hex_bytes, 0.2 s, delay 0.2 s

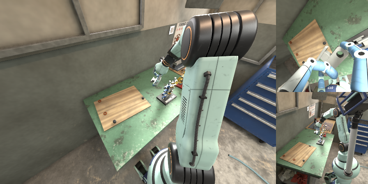R 124 448 578, -37 91 20, 78 42 -45, 90, tips 0 27 98, 53 32 146, -62 32 146. Base. Head -37 47. Camera 709, 0 73 69, 100 0 0

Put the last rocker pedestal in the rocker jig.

9C29706C07FE8BE99978F800800800800800800800800800800800800800800
